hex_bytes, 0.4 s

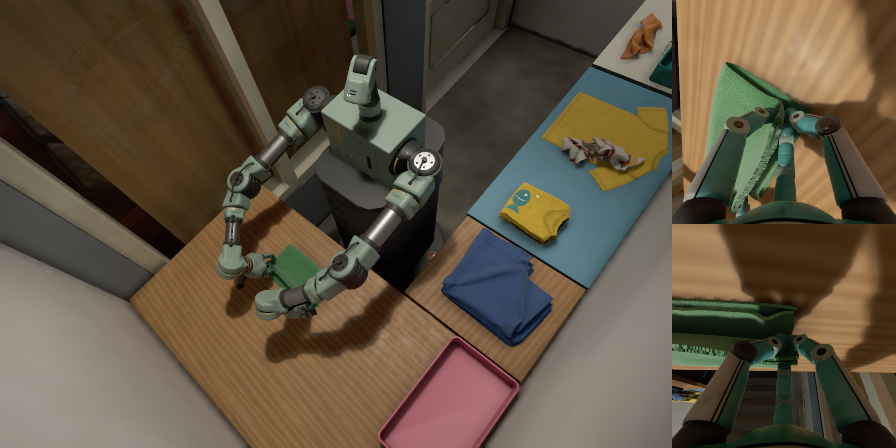R -474 1386 559, 27 91 31, -37 -20 91, 1, tips 0 -3 146, 2 6 148, -14 9 144. L -321 1386 408, 32 91 26, 19 21 -96, 2, tips 0 7 147, 9 -10 149, -7 0 148. Base. Camera 2204, -14 88 45, 99 16 0

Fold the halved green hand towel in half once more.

7FF7FF8047ED7E37F1C5A8008008008008008008008008007F78017FF800800800F2C800800800800800800800800800800800800
